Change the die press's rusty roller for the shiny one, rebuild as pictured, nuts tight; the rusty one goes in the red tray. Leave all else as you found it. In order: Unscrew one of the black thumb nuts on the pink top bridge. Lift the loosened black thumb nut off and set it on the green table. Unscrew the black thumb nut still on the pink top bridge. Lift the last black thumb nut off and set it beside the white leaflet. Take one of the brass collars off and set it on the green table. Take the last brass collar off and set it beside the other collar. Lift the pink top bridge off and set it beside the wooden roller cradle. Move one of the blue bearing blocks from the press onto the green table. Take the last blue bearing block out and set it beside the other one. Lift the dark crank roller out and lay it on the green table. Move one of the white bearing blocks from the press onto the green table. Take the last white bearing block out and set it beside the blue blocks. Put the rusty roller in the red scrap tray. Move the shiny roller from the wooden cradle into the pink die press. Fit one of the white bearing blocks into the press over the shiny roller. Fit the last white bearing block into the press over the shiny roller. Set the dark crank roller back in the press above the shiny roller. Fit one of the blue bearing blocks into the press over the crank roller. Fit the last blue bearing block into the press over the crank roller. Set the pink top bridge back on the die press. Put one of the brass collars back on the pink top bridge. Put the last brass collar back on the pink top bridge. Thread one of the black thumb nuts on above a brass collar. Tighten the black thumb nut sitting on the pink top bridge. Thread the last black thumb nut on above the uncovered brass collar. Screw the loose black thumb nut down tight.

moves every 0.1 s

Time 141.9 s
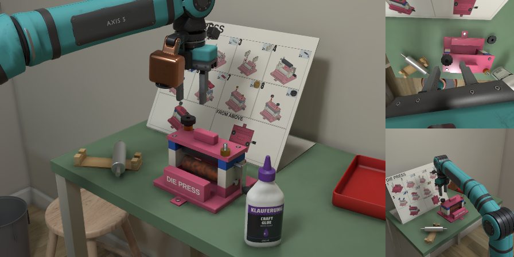C524 R498602509500600499587499450047

R491545503501530500500
R495536500501515500500
R497525500
R498513500
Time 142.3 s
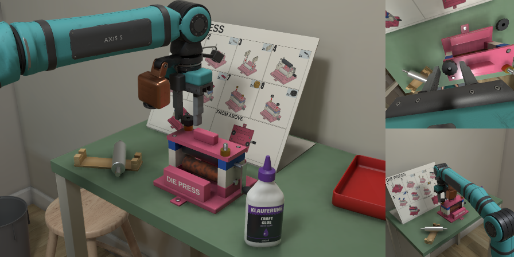C524 R496614510500600500575500434047

hold
hold
hold
hold
R498498499500500500479
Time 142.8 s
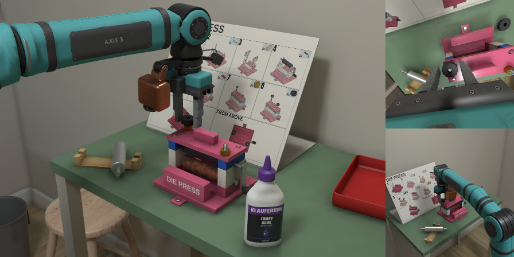C524 R496615510500600500576500434047

hold
hold
hold
R498498499500487500500
R498498499500465500500
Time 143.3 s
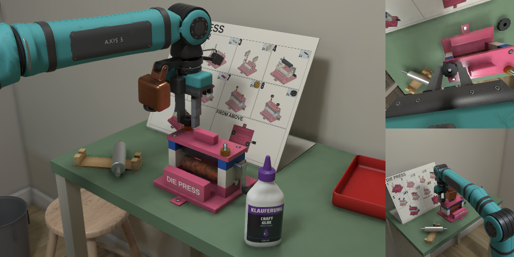C524 R496615510500600500577500436034

R498498499500443500490
R498498499500430500500
R498498500499425500500
R498498500499424500500
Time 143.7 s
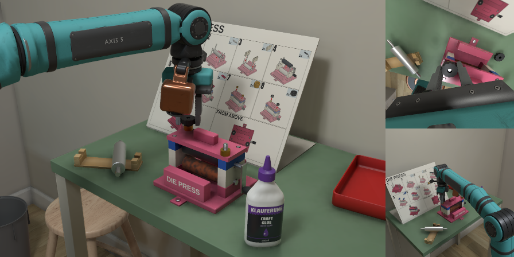C524 R496615510500600500600500497034

R498498500499424500500
R498498499500424500500
R498498499500424500500
R498498499500423500500
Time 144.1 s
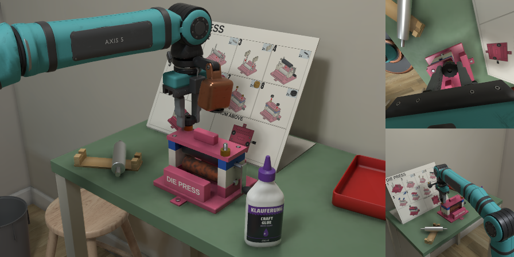C524 R496615510500600500570500572034

R498498499500423500500
R498498500500423500500
R498498500500424499500
R498498500500424499500
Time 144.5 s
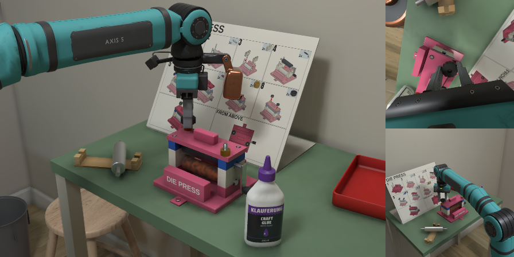C524 R496615510500600500494500600034

R498498500500423499500
R498498500500423500500
R498498500500423500500
R498498500500424500500
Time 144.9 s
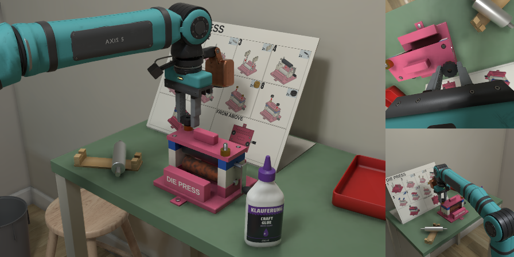C524 R496615510500600500422500562034

R498498500500424500500
R498498500500423500500
R498498500500423500500
R498498500500423500500
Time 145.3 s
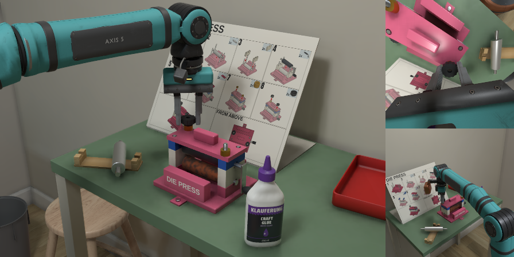C524 R496615510500600500401500484034

R498498500500424500500
R498498500500424500500
R498498500500423500500
R498498500500423500500
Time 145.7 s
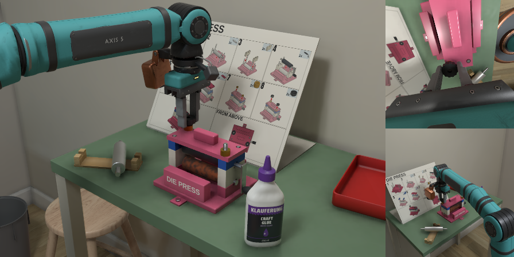C524 R496615510500600500446500416034

R498498500500423500500
R498498500500424500500
R498498500500436500500
R498498500500458500500
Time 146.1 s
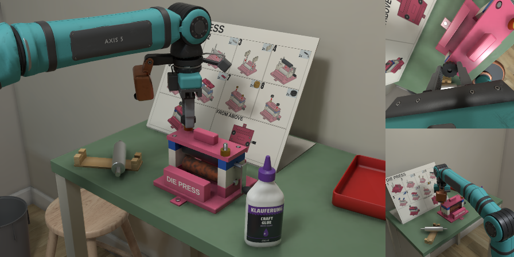C524 R496615510500600500524500403034

hold
hold
hold
hold
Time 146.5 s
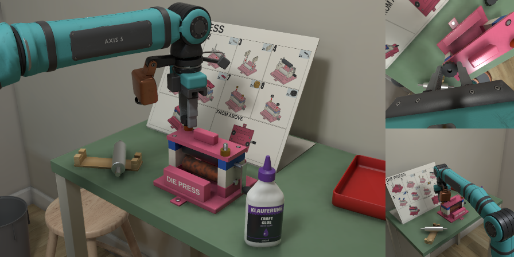C524 R496615510500600500541500409034

R498498500500499500510
hold
hold
R499499499
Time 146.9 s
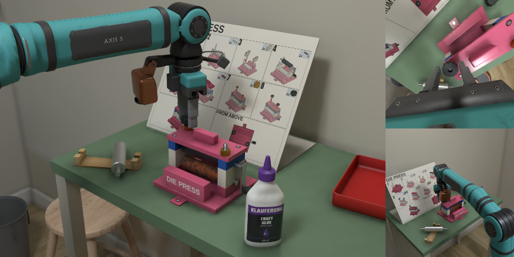C524 R496614510500600500541500409044

R499499499500504500500
R499499499500524500500
R499499499500546500500
R499499499500564500500
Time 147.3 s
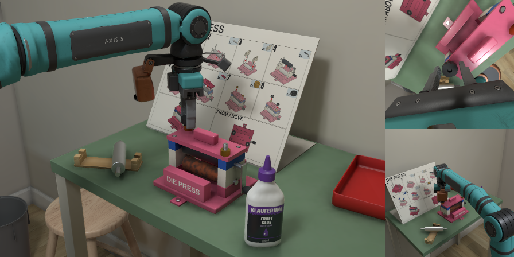C524 R496615510500600500514500401044

R498499500500572500500
R498498500500575500500
R498498500501576500500
R499498499501576500500
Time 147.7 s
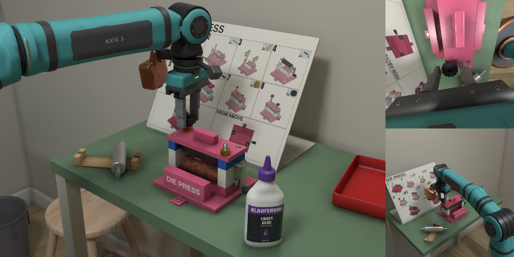C524 R496615510500600500437500422044

R499498499501576500500
R499499499500576500500
R499499500500576500500
R499499500500576499500
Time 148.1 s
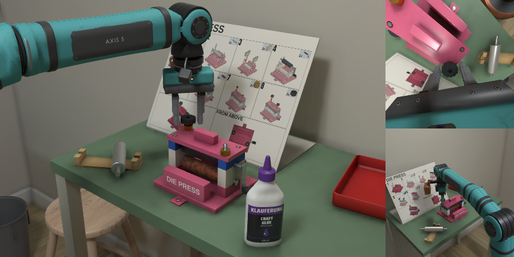C524 R496615510499600500400499494044

R498498500500576499500
R498498499500576499500
R498498499500576500500
R499499499500576500500
